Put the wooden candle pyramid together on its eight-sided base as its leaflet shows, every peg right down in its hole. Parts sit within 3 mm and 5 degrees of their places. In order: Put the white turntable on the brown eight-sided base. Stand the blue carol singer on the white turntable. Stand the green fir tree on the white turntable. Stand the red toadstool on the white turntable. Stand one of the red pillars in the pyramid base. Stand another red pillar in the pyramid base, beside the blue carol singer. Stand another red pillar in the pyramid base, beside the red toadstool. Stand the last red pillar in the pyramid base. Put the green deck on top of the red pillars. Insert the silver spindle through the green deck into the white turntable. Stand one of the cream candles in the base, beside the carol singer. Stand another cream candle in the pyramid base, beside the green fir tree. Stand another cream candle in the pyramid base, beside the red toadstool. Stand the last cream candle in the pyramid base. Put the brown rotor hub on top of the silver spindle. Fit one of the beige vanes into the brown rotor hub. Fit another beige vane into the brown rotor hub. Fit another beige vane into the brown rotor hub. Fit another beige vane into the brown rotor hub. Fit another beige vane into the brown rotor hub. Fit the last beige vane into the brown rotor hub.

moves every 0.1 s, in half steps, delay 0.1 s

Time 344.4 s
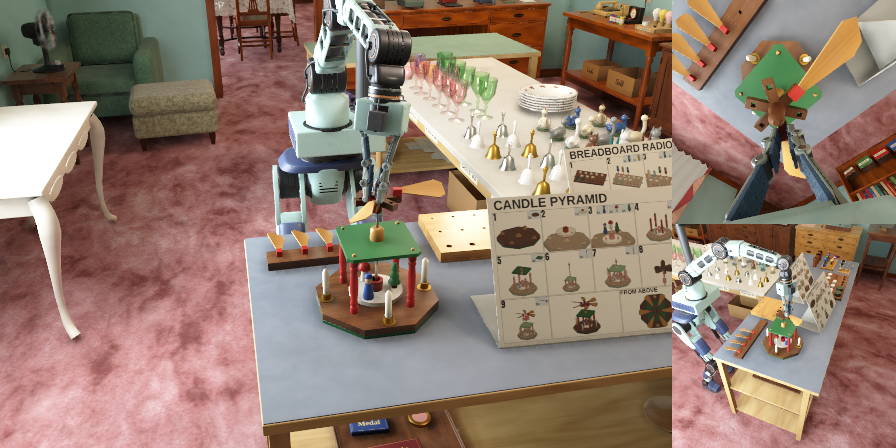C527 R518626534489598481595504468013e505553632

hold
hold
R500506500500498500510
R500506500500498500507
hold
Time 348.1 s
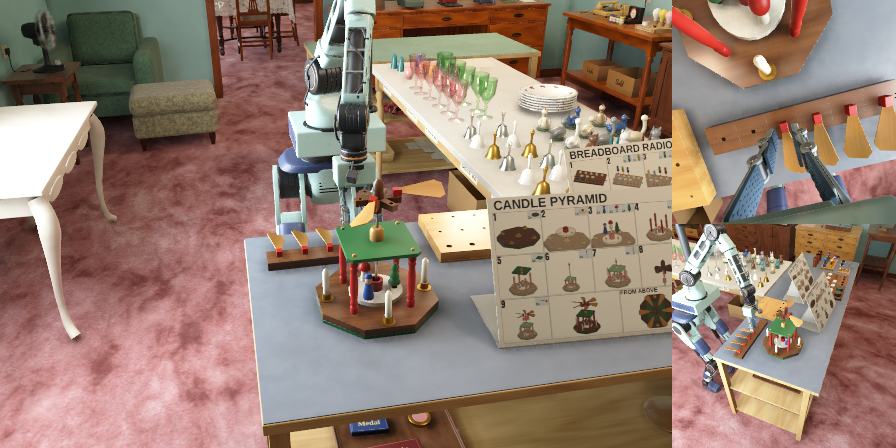C527 R510678596500600497402500481024e514537651

R502500499
hold
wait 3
R498510496497500499500
R498520496
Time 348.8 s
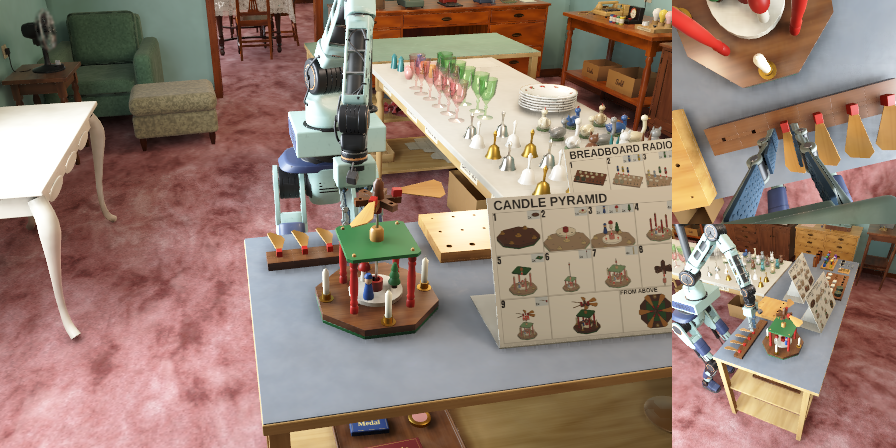C527 R510678596501600497402500481024e514538651

R499532498
R499536498
R500528500
R500516500
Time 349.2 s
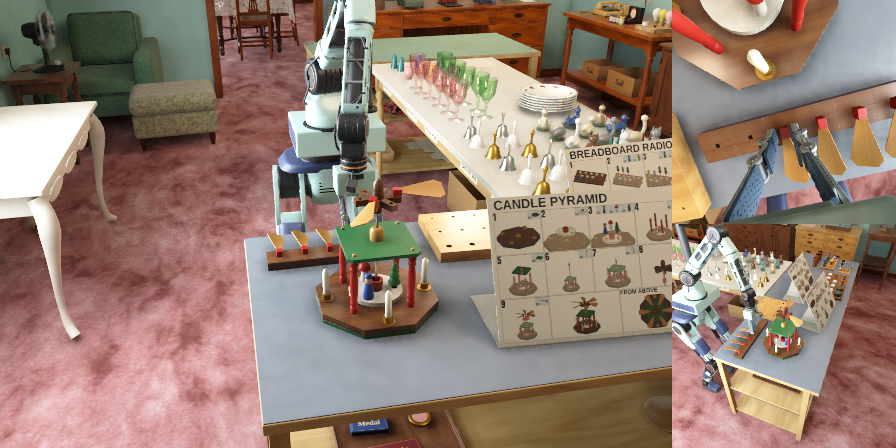C527 R510684596501600496402500481024e514541646

hold
hold
R500500500500498500482
hold
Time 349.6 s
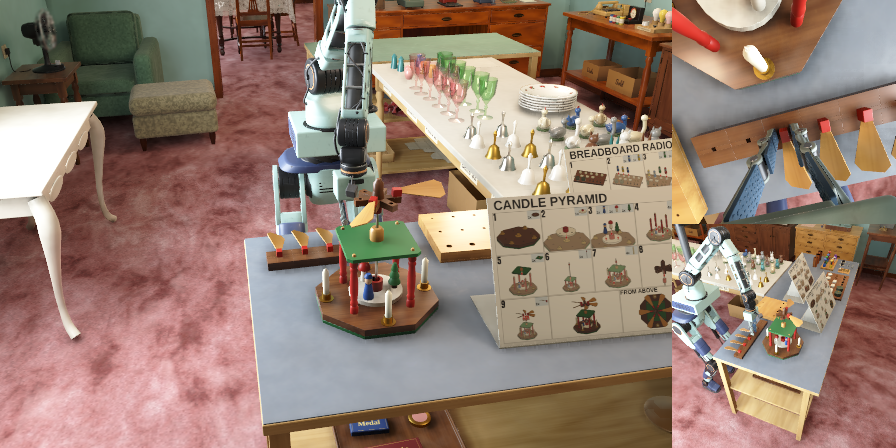C527 R510686596501600496402500481024e514542645

hold
hold
hold
hold
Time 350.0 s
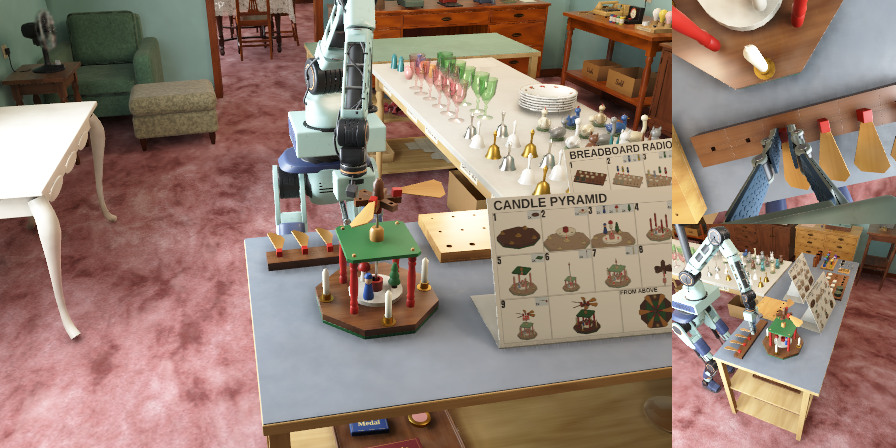C527 R510686596501600496402500481013e513542645

hold
R500498500502500499500
R500496500504500498500
R499494498504500498500
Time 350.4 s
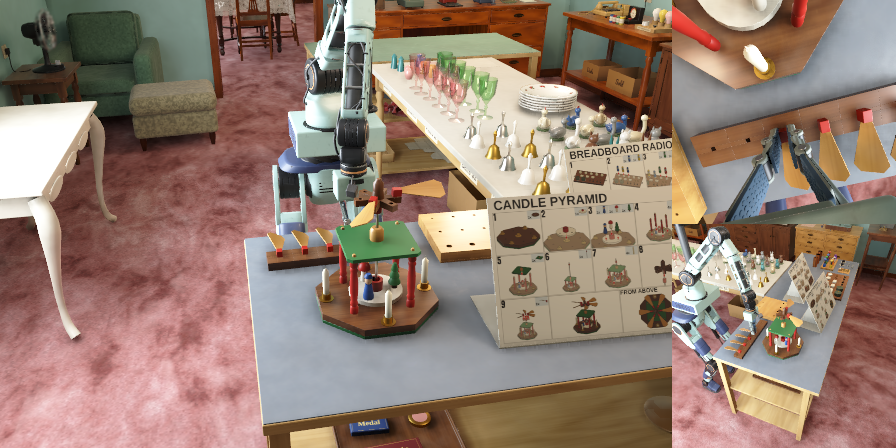C527 R510686596501600496402500481013e513542645

R499488498503500497500
R500480500
R500474500
R500482500
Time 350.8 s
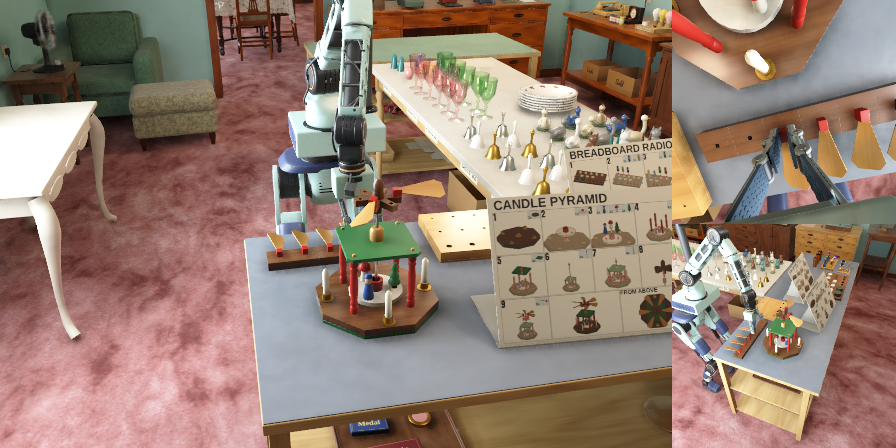C527 R510684595503600499402503481013e512541646

hold
hold
R499482498500502500500
R501460497
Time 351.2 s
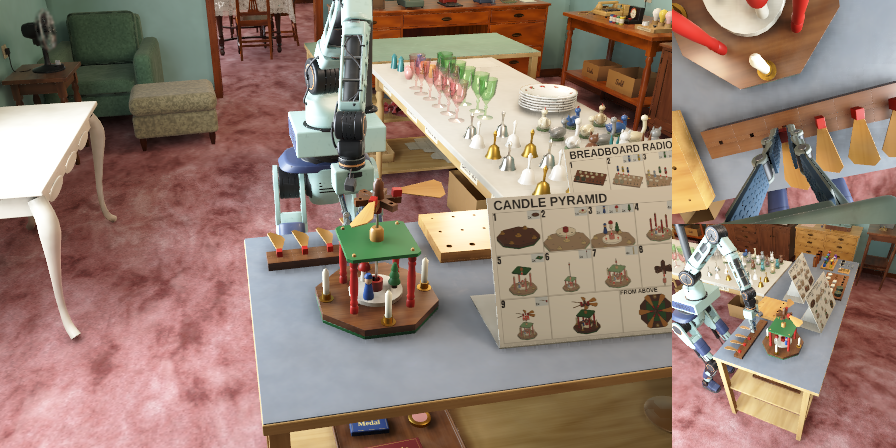C527 R510681596503600499402503480013e512540647

R504438489500504500500e509476535
R506422480500506500500
R511410469501510502500
R510406458501514502500
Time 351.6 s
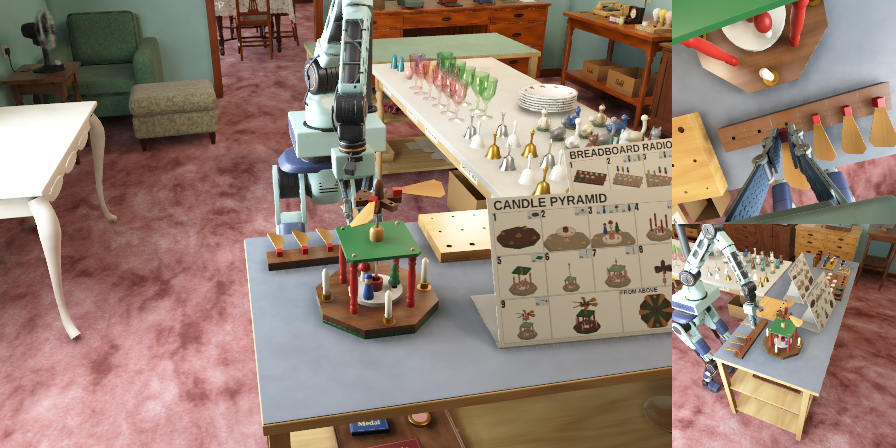C527 R510668593503600498401503484013e512535654

R513408449503518501500
R516410441503520501500
R518412436501522502500
R517416434501524502500
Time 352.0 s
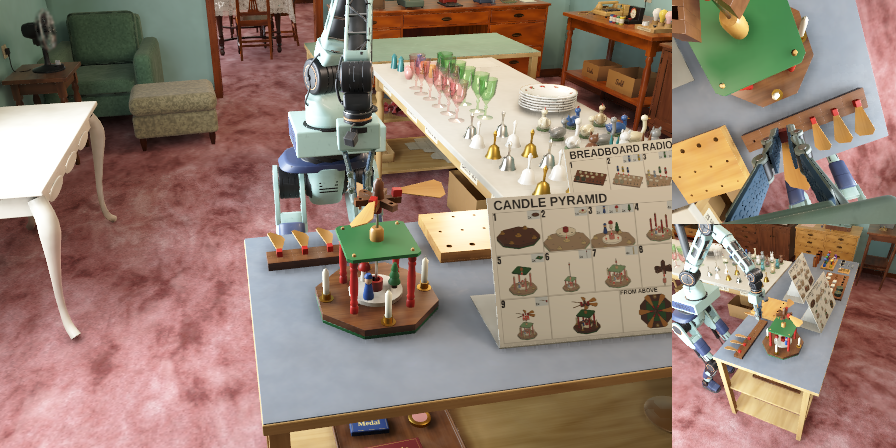C527 R512650584502600499400502495013e513532659

R519416433501524502500
R518420431500524500500
R519418428500524500500
R521422428500524500500
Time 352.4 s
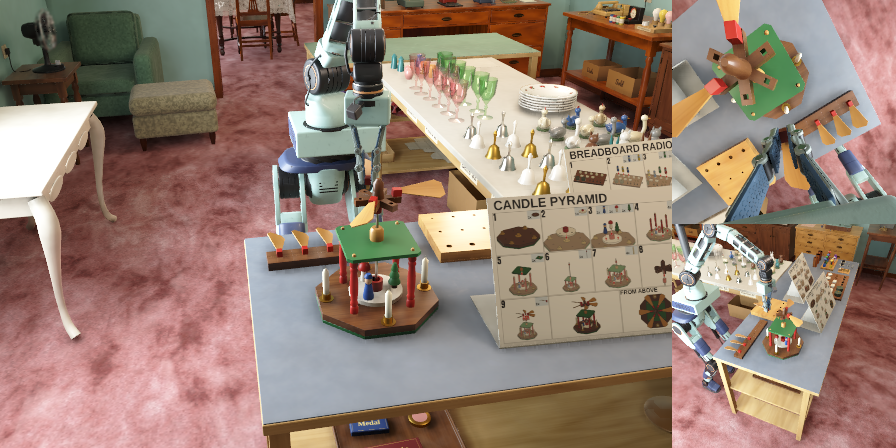C527 R517629569501600499401501515013e516536654

R527446432500520500500
R529472437500516500500
R522510460502510499500
R510534483500506500500
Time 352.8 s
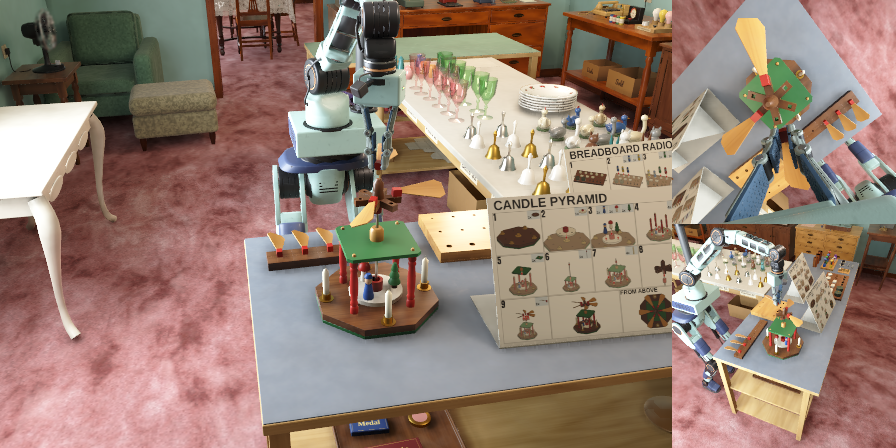C527 R522616554500600500404500530013e517546642

R502530495
R501514497
hold
R500502500
